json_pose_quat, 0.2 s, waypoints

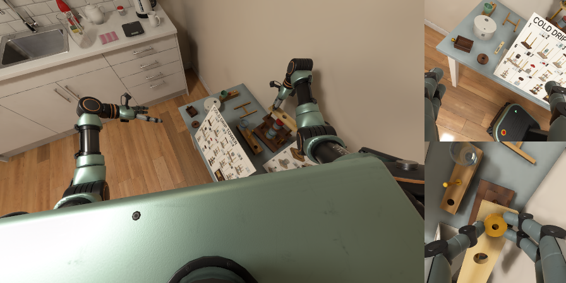R 566 -443 264, 0 0 -100, 76 -65 0, 21, tips 0 -21 145, 12 18 146, -12 17 147. L 575 217 314, 26 -70 -67, -75 -58 31, 126, tips 0 75 145, 12 -74 147, -12 -74 147. Base. Camera 116 -10 890, 42 -7 -90, -16 -99 0
{"right": {"position": [0.566, -0.443, 0.264], "rotation": [0.001, 0.909, 0.418, -0.001], "gripper": 0.021, "thumb": [0.000, -0.021, 0.145], "index": [0.012, 0.018, 0.146], "middle": [-0.012, 0.017, 0.147]}, "left": {"position": [0.575, 0.217, 0.314], "rotation": [0.298, 0.844, -0.349, 0.278], "gripper": 0.126, "thumb": [0.000, 0.075, 0.145], "index": [0.012, -0.074, 0.147], "middle": [-0.012, -0.074, 0.147]}, "base": [0.000, 0.000, 0.000]}

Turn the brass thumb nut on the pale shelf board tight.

{"right": {"position": [0.565, -0.443, 0.264], "rotation": [0.000, 0.985, 0.173, -0.002], "gripper": 0.006, "thumb": [0.000, -0.012, 0.142], "index": [0.012, 0.011, 0.144], "middle": [-0.012, 0.009, 0.144]}, "left": {"position": [0.574, 0.217, 0.314]}}
